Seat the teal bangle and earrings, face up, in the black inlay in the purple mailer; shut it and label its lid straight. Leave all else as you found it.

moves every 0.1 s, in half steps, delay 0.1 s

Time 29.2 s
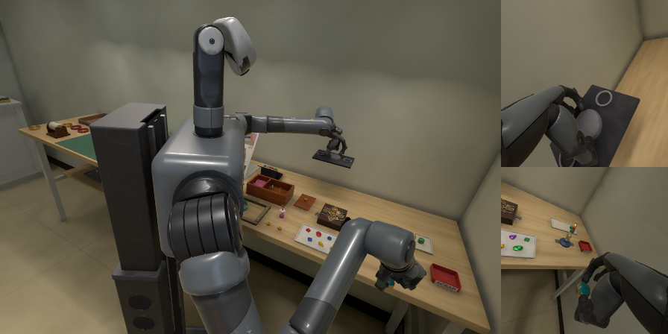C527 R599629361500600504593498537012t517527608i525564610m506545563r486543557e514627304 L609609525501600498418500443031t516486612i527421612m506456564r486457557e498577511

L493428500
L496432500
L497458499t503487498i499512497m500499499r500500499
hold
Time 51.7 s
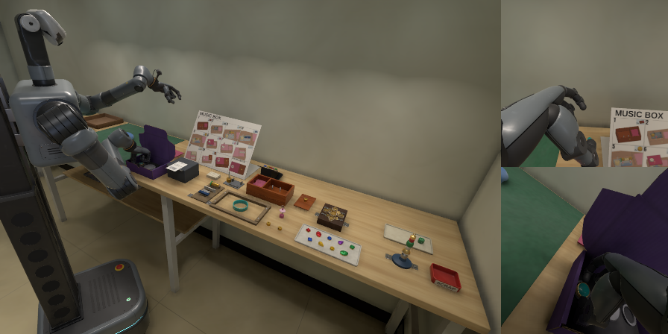C527 R365660560498600503559499580018t517522608i526568610m506545564r486543557e389629457 L402583614561579492485502401037t517490614i527417616m506456574r487460566e290593590

Rt500499500i500503500m500500506r500499505
Rm500500506r500499505
Rm500500505r500499505
R500498500m500499505r500499504
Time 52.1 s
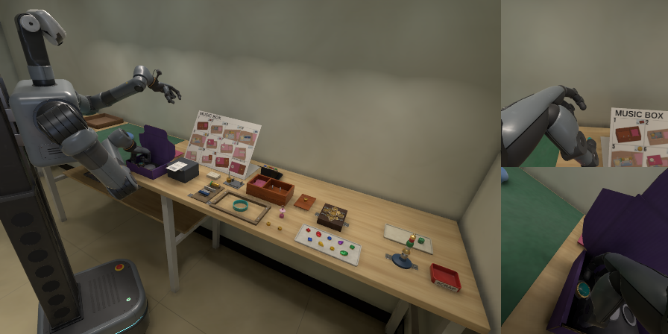C527 R365660560498600503559499580020t517521608i526571610m506544571r487541563e389629457 L402583614561579492485502401037t517490614i527417616m506456574r487460566e290593590

R500492500r500499503
R500476500i500500499
R500456500
R500436500
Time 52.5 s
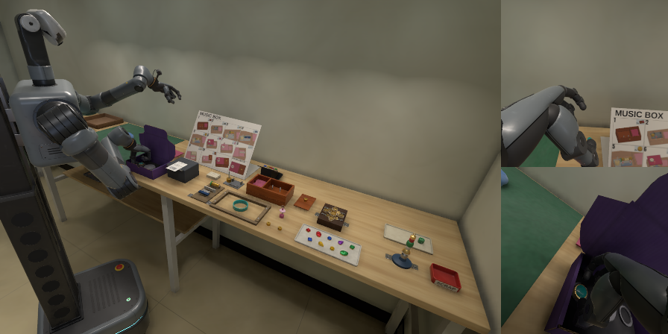C527 R365655560497600504559499580020t517521608i526571609m506544575r487540566e389628458 L402583614561579492485502401037t517490614i527417616m506456574r487460566e290593590

R500426500
R500452500
R500484500
R502498499
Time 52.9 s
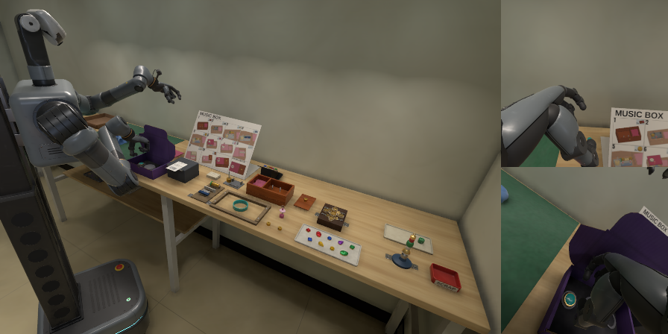C527 R365645560498600503559499580020t517521608i526571609m506544575r487540566e388627461 L402583614561579492485502401037t517490614i527417616m506456574r487460566e290593590

hold
hold
hold
R491478484e504500500 L510532513505510509500t501495493i500505493
R483460471502500499500e503500498 L519564526509522516500
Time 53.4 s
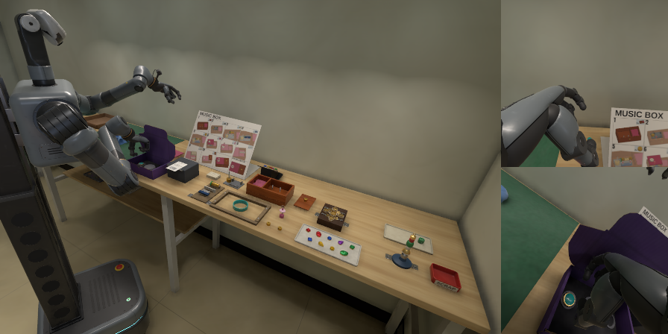C527 R364643559498600504559499580020t517521608i526571609m506544575r487540566e389627461 L403586615558581492482503402035t517489613i527419614m506456574r487460566e290593590

R487472477 L524576530511526519500t500495495i500504495
R495492491 L524576530511526519500t499500500i500499500
L524578530513526518500t500495499i500505499m500500499r500500499
L522578531513526518500t500498500i500503500m500500501r500500501
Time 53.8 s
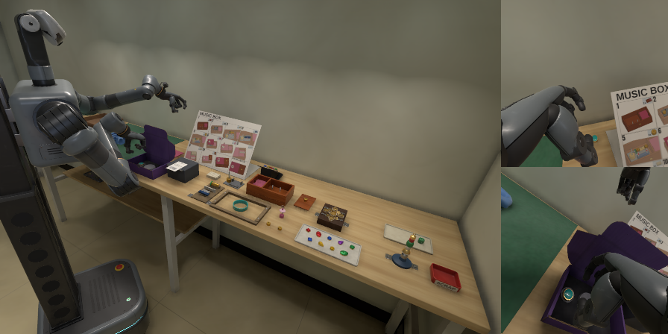C527 R362639556498600504559498580020t517521608i526571609m506544575r487540566e389628461 L408603622544589489462507408028t517485608i527423609m506456574r487460566e292593590

L521578529511526519500t501495499i500504499m500500499r500500499
L523576528510526517500t500500499i500499500m500500501r500500501
L523576528512524516500t500501500i500499500
L523576528513524518500
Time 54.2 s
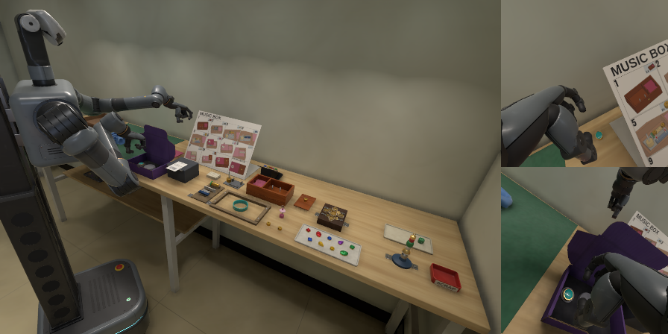C527 R362639556498600504559498580020t517521608i526571609m506544575r487540566e389628461 L412621628528595490444508418024t518482607i527425609m506456575r487460567e298594591

L523576528511526519500t500501500
L525576527511526519500
L525576527512524516500
L522576526512524516500
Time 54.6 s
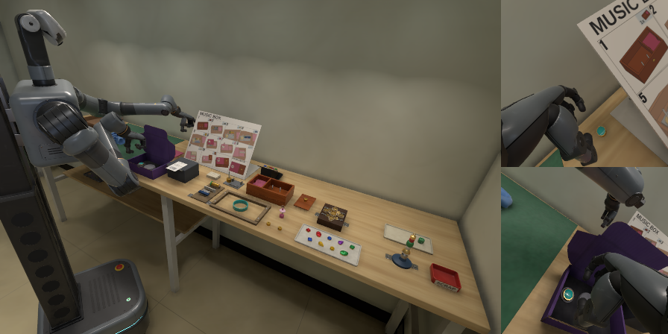C527 R362639556498600504559498580020t517521608i526571609m506544575r487540566e389628461 L417638635513599494428505431025t517483607i527425609m506456575r487460567e308595591

L517574522510520513500e544504496
L512570514508512509500
L508568507503506505500
L503562501501502502500
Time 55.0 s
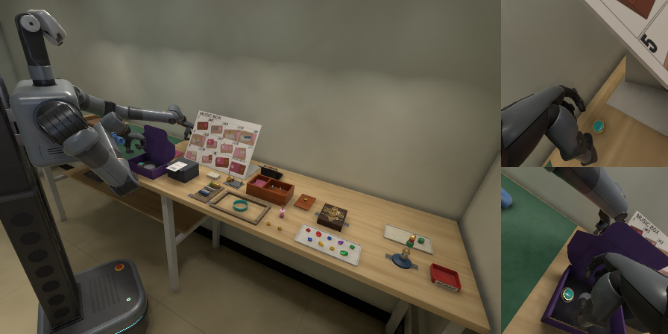C527 R362639556498600504559498580020t517521608i526571609m506544575r487540566e389627461 L420654638504600498420502439025t517483607i527425609m506456575r487460567e316597589

L500536500
hold
hold
hold
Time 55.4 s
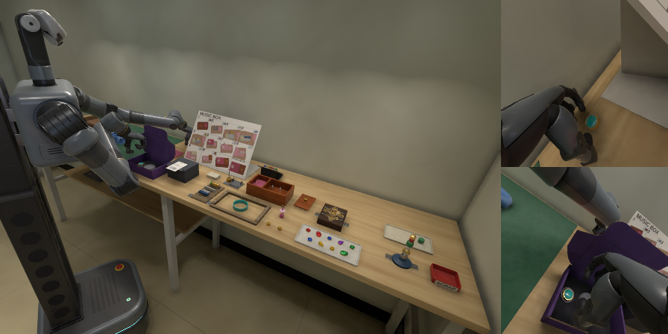C527 R362639556498600504559498580020t517521608i526571609m506544575r487540566e389627461 L420659638504600498420502439025t517483607i527425609m506456575r487460567e317599587

hold
hold
L503502498
L508504498
L511504496
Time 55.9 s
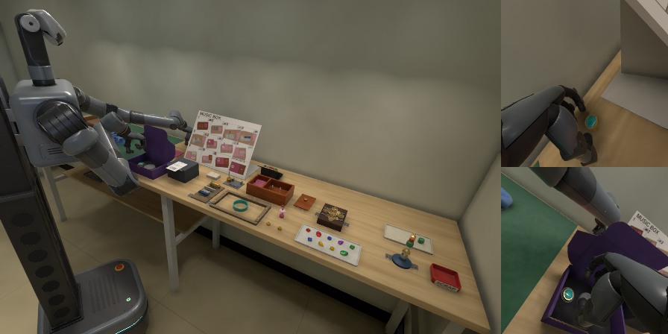C527 R362639556498600504559498580020t517521608i526571609m506544575r487540566e389628461 L421659638504600498421502439025t517483607i527425609m506456575r487460567e318599587

L511506496
L506508499
L502508499
L500510500
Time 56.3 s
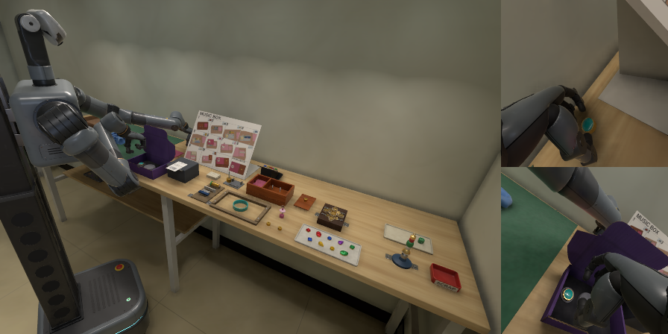C527 R362639556498600504559498580020t517521608i526571609m506544575r487540566e389628461 L422661638504600498421502439025t517483607i527425609m506456575r487460567e320600586

L500512500
L500510500
L499510498
L499510498
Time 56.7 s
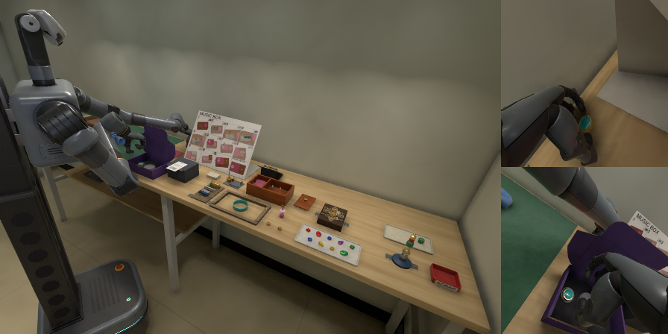C527 R362639556498600504559498580020t517521608i526571609m506544575r487540566e389628461 L422663638504600498421502439025t517483607i527425609m506456575r487460567e320601586

L500510500
L500510500
L500500500 B500500500
Lt500500501
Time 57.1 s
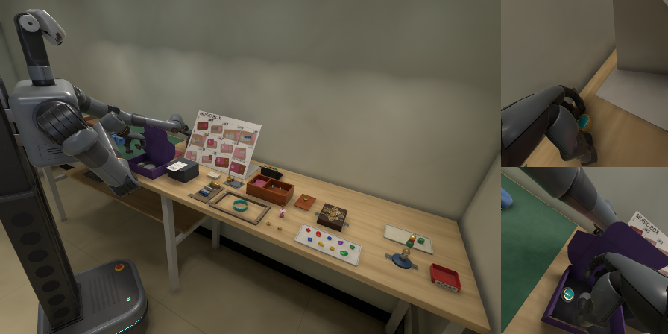C527 R362639556498600504559498580020t517521608i526571609m506544575r487540566e389627461 L422664637504600498420502439025t517483607i527425609m506456575r487460567e321601585

hold
hold
hold
hold
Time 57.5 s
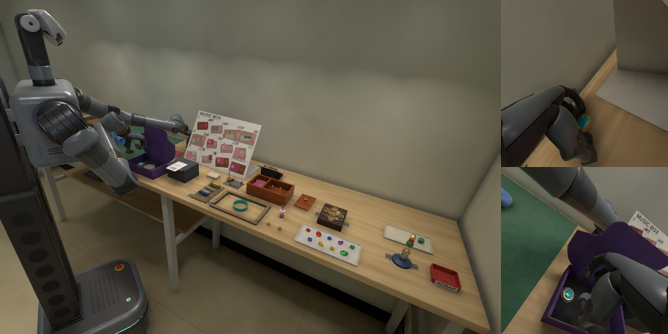C527 R362639556498600504559498580020t517521608i526571609m506544575r487540566e389628461 L422664637504600498421502439025t518482608i527425609m506456575r487460567e321601586

L500498500t500496500i500504500
L500494500t500495500i500505500
Li500505500
Lt500497500i500505500
Li500505500
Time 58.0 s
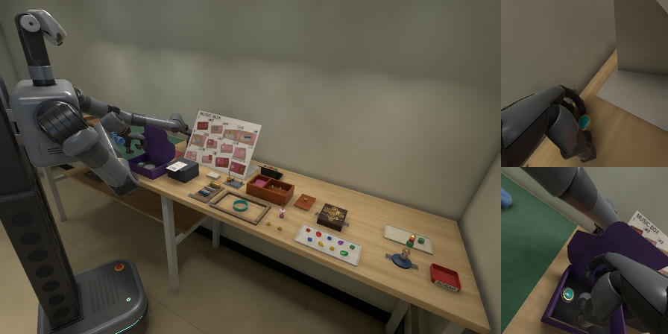C527 R362639556498600504559498580020t517521608i526571609m506544575r487540566e389628461 L422663638504600498421502439018t518478608i526430609m506456575r487460567e320601586

Lt500498500i500505500
Lt500498500i500505500
Lt500497500i500505500
Lt500500499i500501499
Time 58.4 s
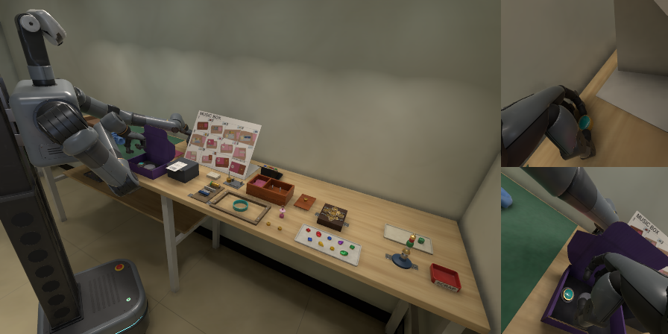C527 R362639556498600504559498580020t517521608i526571609m506544575r487540566e389628461 L422663638504600498421502439014t518476608i526435609m506456575r487460567e320601586

Lt500498498i500502498m500500498r500500498
Lt501495498i500505497m500500497r500500497
hold
R498500497 L500498500t500494499i499506498m500500497r500500497
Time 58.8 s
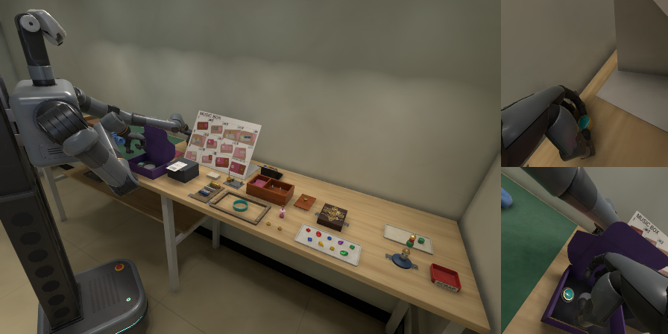C527 R362639556498600504559498580020t517521608i526571609m506544575r487540566e389628461 L422663638504600498421502439012t518475607i526436608m506456573r487460565e320601586

R490500483 L501488497i499507498m500500497r500500497
R485500470 L501474497m500500497r500500497
R489500476 L500458500m500500497r500500497
L500450500
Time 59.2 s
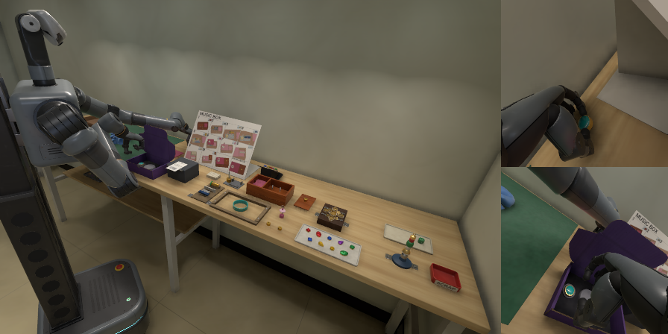C527 R360639552498600504559498580020t517521608i526571609m506544575r487540566e388629458 L422660637504600498421502439011t516474608i526436609m506456569r487459561e319599587

L500468500t502495498m500500497r500500497
L500490500
Lm500500497r500499498
hold
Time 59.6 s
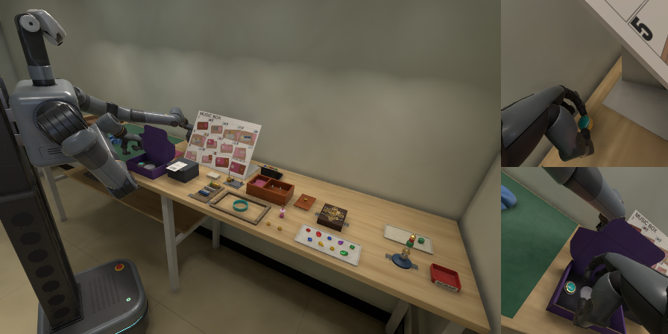C527 R360640552498600504559498580020t517521608i526571609m506544575r487540566e388629458 L422654637504600498421502439011t517474608i526436609m506456566r487459558e318598588

Ri500500501
Rt500498503i500504506m500500504r500500501 Lm500499499r500499499
Rt500490512i501515514m500504521r500499513
Rt500476515i502527515m500526542r500511539
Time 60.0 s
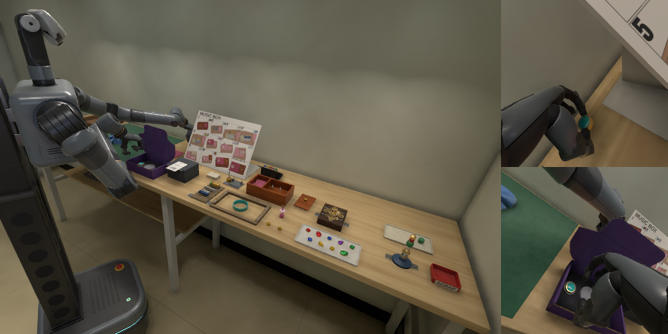C527 R360640552498600504559498580025t517518613i527577616m506543582r487539570e388629458 L422654637504600498421502439011t517474608i526436609m506456564r487458557e318598588

Rt500471510i503529507m500549543r497547553
Rt500477502i502518500m500557527r495564539
Rm500534510r496548516
Rt500495499m500520500r498523500
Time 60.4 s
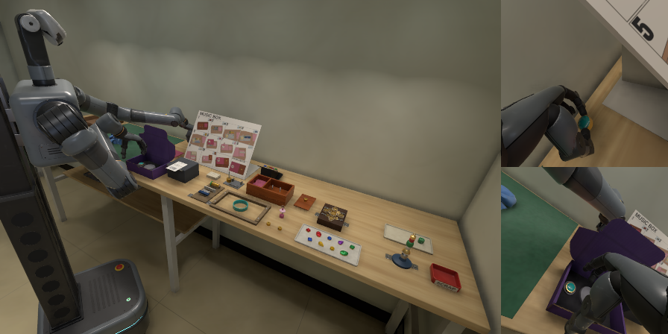C527 R360640552498600504559498580096t516489622i529606624m506599626r483596623e388629458 L422654637504600498421502439012t517474608i526436609m506455564r487458557e318598588

Rr499511498
hold
hold
R541494479500508500500t501502501i500498501m500497500r500498500
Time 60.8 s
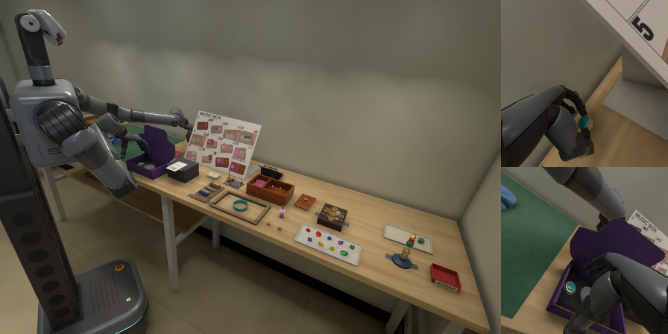C527 R360640552498600504559498580096t516487622i529606624m506607624r482606621e388629458 L422654637504600498421502439012t517474608i526436609m506455564r487458557e318598588

R580488458503514501500t500508502i499493501m500491500r501491500
R597486448504518502500i499492501m500499500r500495500
R598486450501518502500t500512503i500494502m500496501r500495500e531502443
R597486451501518502500t501500500i500503498m500497500e531498445
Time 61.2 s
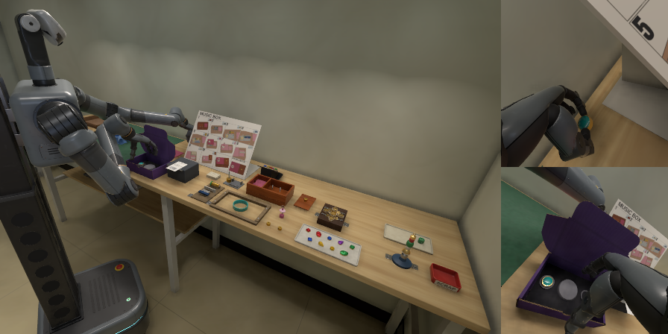C527 R379637542497600506569497573087t517496624i528595627m506603625r483600621e395630446 L423654637504600498421502439012t517474608i526436609m506455564r487458557e318598588

R593486453503518501500t500500499i500503498r500496500e526496446
R593486453502518499500t500499498i500501498m500496499r500497500
R595486452500518500500t500502499i500497499m500496500
R597486451501518502500t500516501i499491501m500494500r500499500
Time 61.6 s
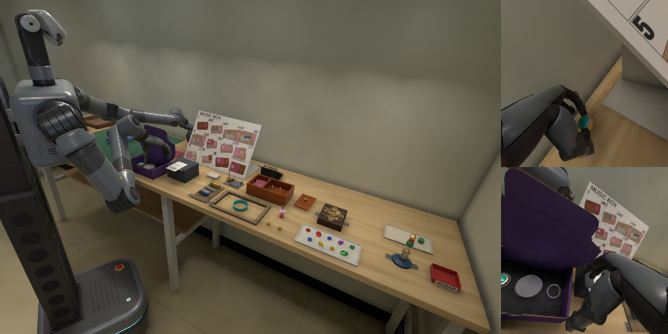C527 R403633530497600508579497561081t517498623i528595625m506596624r483596621e399629434 L422654637504600498421502439012t517474608i526436609m506455564r487458557e318598588

R597486451503518501500t500501500i500498500m500499500
R595488452503516501500i500501500
R595488452500518500500e514486457
R595492452500518500500e514486460
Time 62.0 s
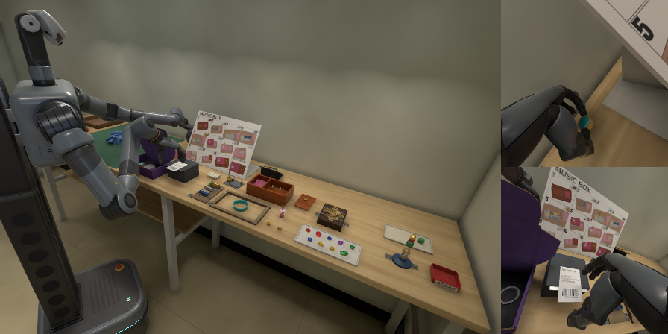C527 R421631521497599510586498552079t517499624i528594625m506595624r483595621e401627424 L422654637504600498421502439012t517474608i526436609m506455564r487458557e318598588

R595496452503518501500e507490461
R594502450503518501500e504492463
R595506452502518499500e503490466
R593512453502518499500e502490471
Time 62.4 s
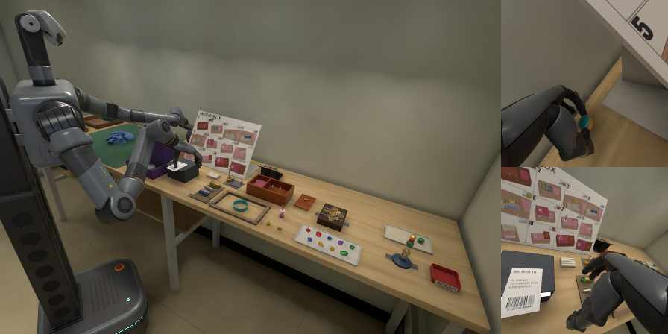C527 R442631511497599512592498540080t517499623i528595625m506595624r483595621e403625416 L422654637504600498421502439012t517474608i526436609m506455564r487458557e318598588

R595514452503518501500e504490475
R594516450501518502500
R594514450501518502500
R593514453503518501500
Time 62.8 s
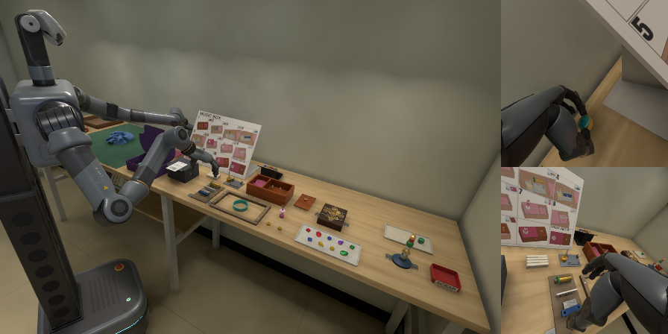C527 R463635500497599514596499527080t517499623i528595625m506595624r483595621e404623411 L422654637504600498421502439012t517474608i526436609m506455564r487458557e318598588

R595514452502518499500
R595514452502518499500
R593514453503518501500
R593516453503518501500
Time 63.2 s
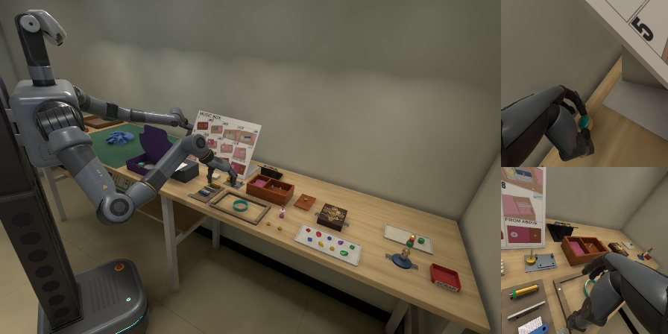C527 R486638488498599516599500512080t517499623i528595625m506595624r483595621e407621411 L422654637504600498421502439012t517474608i526436609m506455564r487458557e318598588

R590516455502516499500e524482502
R573526462502514499500
R554536473502512499500
R529552490
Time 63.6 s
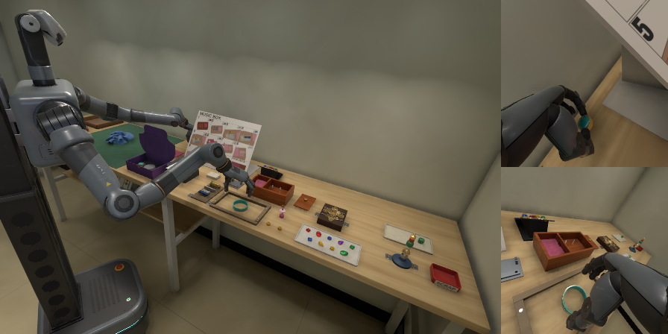C527 R500644481499598518600500503080t517499623i528595625m506595624r483595621e411618412 L422654637504600498421502439012t517474608i526436609m506455564r487458557e318598588

R510560501
R499540503
Lt503495498
hold
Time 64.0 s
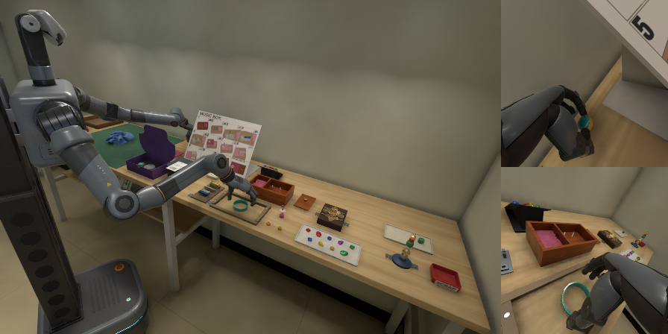C527 R502652481500598518600500503080t517499623i528595625m506595624r483595621e409620413 L422654637504600498421502439012t517474608i526436609m506455564r487458557e318598588

hold
R500502500
R500506500
R499508503
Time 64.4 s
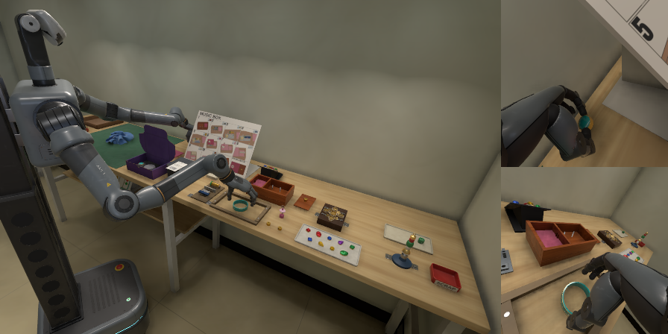C527 R502652481500598517600500503080t517499623i528595625m506595624r483595621e409620413 L422654637504600498421502439012t518474608i526436609m506455564r487458557e318598588

R498510504
R497510502
R498510501
R500510500
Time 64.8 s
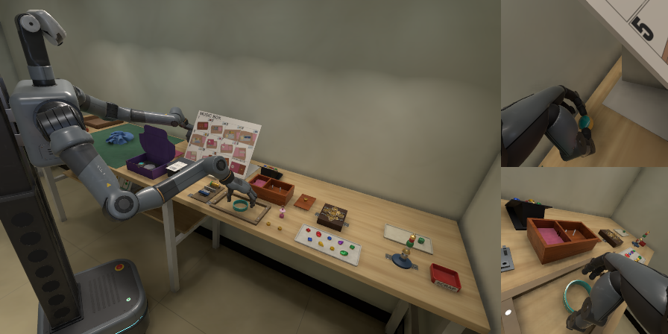C527 R501655482500598517600500503080t517499623i528595625m506595624r483595621e409620414 L422654637504600498421502439012t518474608i526436609m506455564r487458557e318598588

R500510500
R500512500498502501500
R500512500
R500510500500500500500
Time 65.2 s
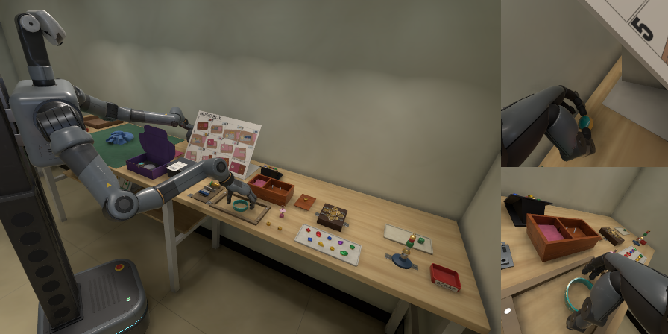C527 R501658482500599517600500502080t517499623i528595625m506595624r483595621e408621414 L422654637504600498421502439012t518474608i526436609m506455564r487458557e318598588

R499510498
R499510498
R500512500
R500512500
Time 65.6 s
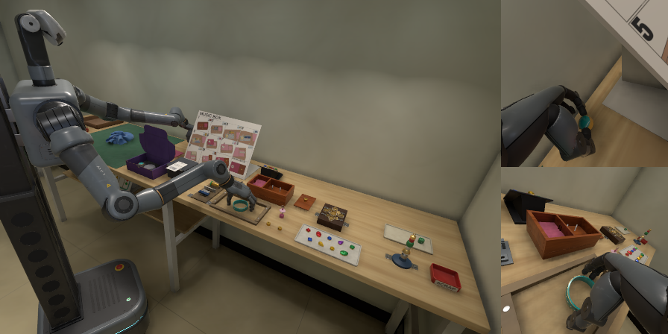C527 R501660482500599517600500502080t517499623i528595625m506595624r483595621e408621414 L422654637504600498421502439012t518474608i526436609m506455564r487458557e318598588

R498508501
R500500500
hold
Rm500499501
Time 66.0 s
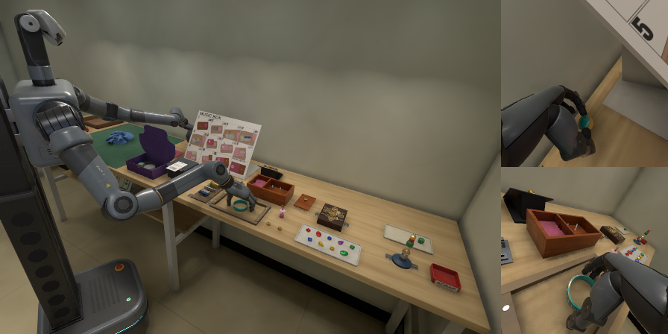C527 R501660482500599517600500502080t517499623i528595625m506595624r483595621e408621414 L422654637504600498421502439012t518474608i526436609m506455564r487458557e318598588

hold
R498500501
Lt500495498
Rt500506500i499495500m500495500r500495500
R500500500501500502500i499489500m500489500r501489500
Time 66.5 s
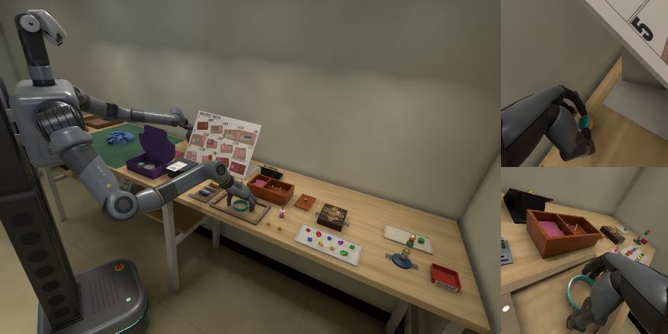C527 R501659482500599517600500502078t517500623i528594625m506595625r483594621e408621414 L422654637504600498421502439012t518474608i526436609m506455564r487458557e318598588

Rt500506500
Rt500506500i500495500m500495500r500495500
Rt500502500i500500499m500500499r500498500
Rt500506500i500498500m500499499r500496500
Rt500511500i500494500m500497499
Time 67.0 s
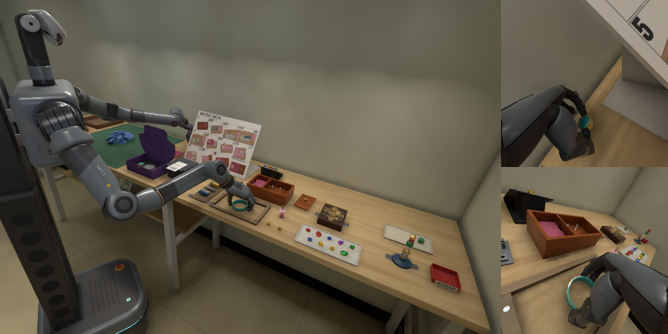C527 R501660482499598517600500502063t517506623i527585624m506587624r484583621e408621414 L422654637504600498421502439012t517474608i526436609m506455564r487458557e318598588

Rt500514500i499492500m500495500
hold
Rt501514500i499491500m500493500r500497500
Rr500498500
R500492500t501513500r500498500 L492482498
R499476498502498499500 L478452494
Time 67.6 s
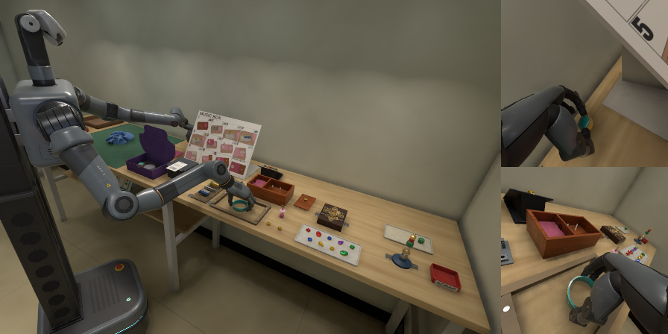C527 R501659482499598517600501502061t516507624i527584625m506586625r484580621e408621414 L422654637504600498421502439012t517474608i526436609m506455564r487458557e317598588

R499450498 L466430494
R499426498 L463422492
R500410500 L463422492
R500404500 L465424492
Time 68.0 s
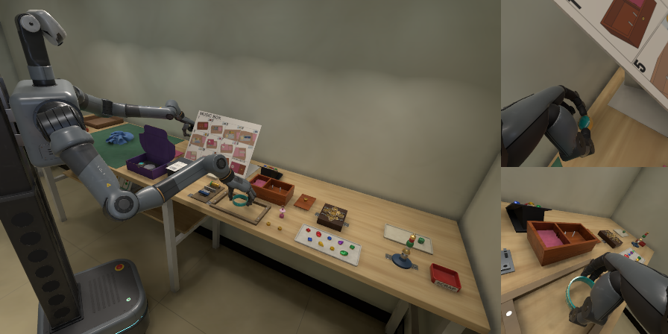C527 R501645482500598518600500503061t516507624i527583625m506586625r485579621e411619413 L414636636504600499421503439012t517474608i526436609m506455564r487458557e307593592

R500422500 L474442494
R500462500t502514499 L489472497
R500492500
hold
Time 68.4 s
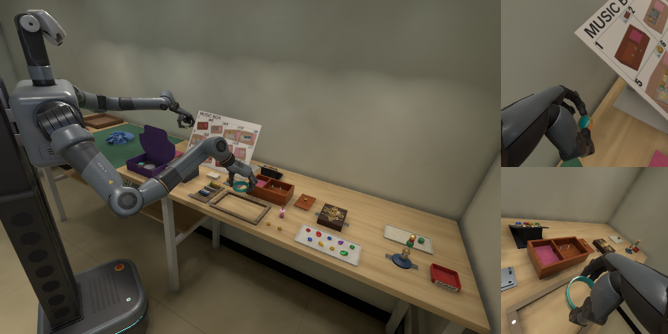C527 R501634482499598518600500503061t517507624i527583625m506586625r485579621e414617414 L411629635504600498421502439012t517474608i526436609m506455564r487458557e303590593

hold
hold
Rt501513500i499493500m500495500 B499500501
Rt501512500 B492500506
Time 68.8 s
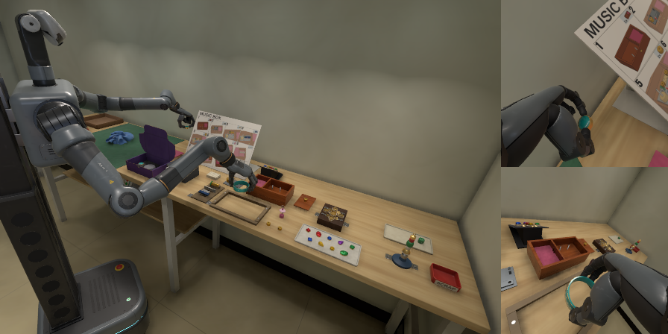C527 R501634482499598518600500503061t517507624i527584625m506586625r485579621e413617414 L411629635504600498421502439012t517474608i526436609m506455564r487458557e303590593

B480500517
Rt501513499i499492499 B466499530
R490490499 L486492496 B454498541
Rt502514499 B446497547
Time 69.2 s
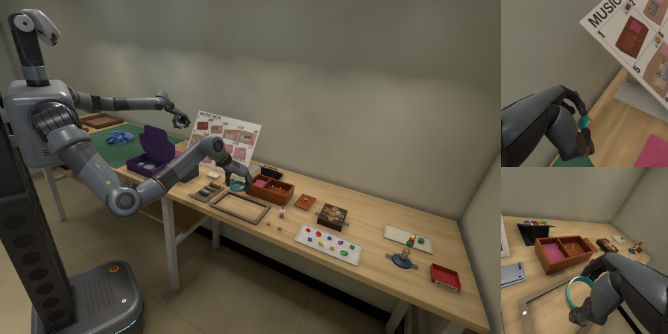C527 R493635486498598518600501509061t517507624i527584625m506586625r485579621e406617413 L394630634503600498424501435012t517474608i526436609m506455564r487458557e283589583

R493494500499500498500 L492494498 B441497549
Rt501511500i499494500m500495499 L500500500 B440497548
Rt501510500 B443497545
Rt500509500i500495500m500496499 B450498540
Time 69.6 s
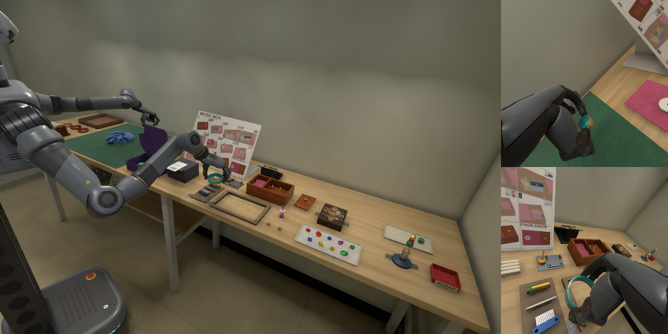C527 R463634497496598517597500525062t518507624i527584625m506586625r485579621e394617411 L341629626505600499436502423012t517474608i526436609m506455564r487458557e246589561

B460499531
Rt500510500i500494500 L505502501 B472499521
R507506500t501512500 B486499511
Ri499493500 L509504504
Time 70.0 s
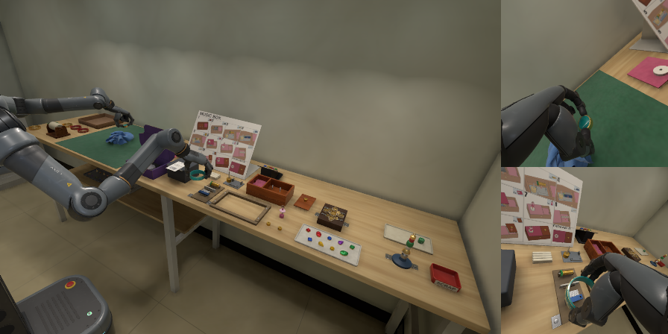C527 R450634499495598517595499532062t517507624i527584625m506586625r485579621e387617409 L319628619505600500442503419012t517474608i526436609m506455564r487458557e228590547

Rm500495500
R504502502t501513500
Ri499492499
hold
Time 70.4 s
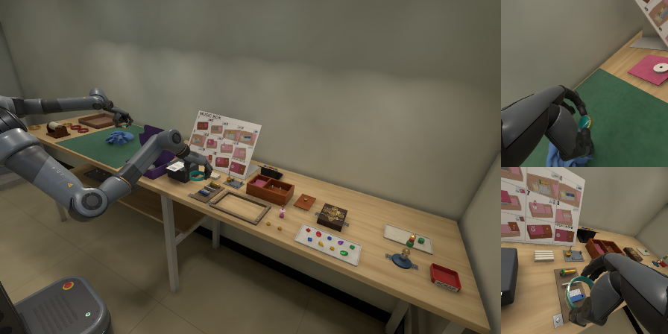C527 R452635499494598516595500532061t517507624i527584625m506586625r485579621e387617408 L321629619504600499442502419012t517474608i526436609m506455564r487458557e229590548

Rt501514499
hold
hold
Rt501512499
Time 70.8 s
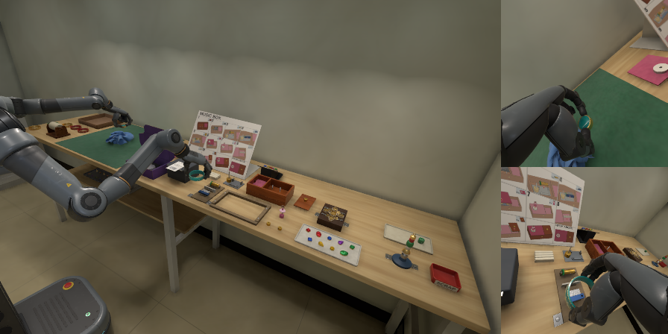C527 R451635499494598517595500532061t517507624i527584624m506586625r485579621e387617408 L320629619504600499442502419012t517474608i526436609m506455564r487458557e229590548

L499498498 B500500500
Rt500510500i500494500 L507502468500498500500
Rt500509500i500495500m500496499 L521508428500496500500
Rt500508500i500496500 L527512406500494500500
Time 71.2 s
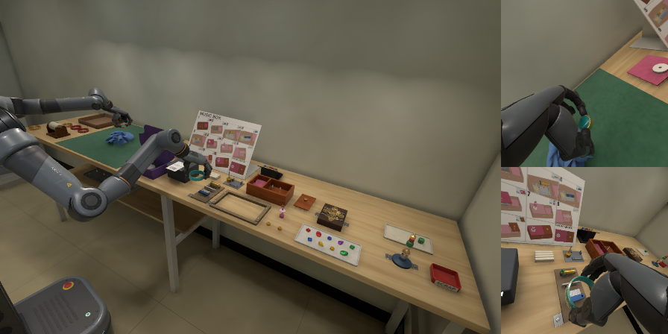C527 R451634499494598517595500532062t517507623i527584625m506586625r485579621e387617408 L321629614504600499443502418012t517474608i526436609m506455564r487458557e227591546

Rt501508500i500495500 L530510400500492500500
Rt501509500 L528510401500492500500
L528512401498494501500
Rt501510500 L529512402498494501500
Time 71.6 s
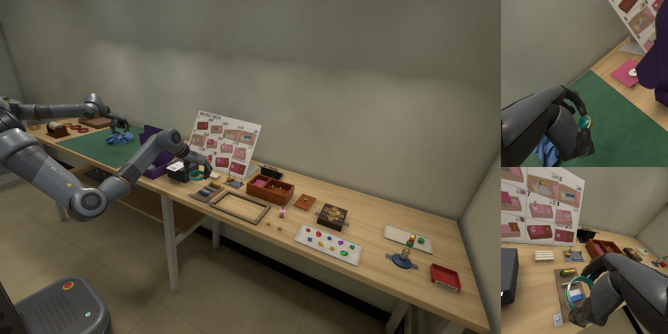C527 R451634499494598517595500532062t517507623i527584625m506586625r485579621e387617408 L327632593505600500447503415012t517474608i526436609m506455564r487458557e226597543

L529512402500494500500
L535510408500494500500e525526495
L544510417498494501500e540526498
L556510429498494501500e559528498
